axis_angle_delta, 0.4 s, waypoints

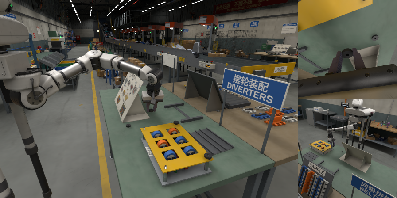R 794 34 141, 3 34 -94, -100 7 -1, 28. Base. Camera 534 -775 534, 27 89 -36, 96 -29 -1

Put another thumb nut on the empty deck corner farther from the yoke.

position: -6.2 -8.7 0.3; rotation: -0.17 0.02 0.99 4.5; gripper: 0.0
base: 0.0 0.0 0.0
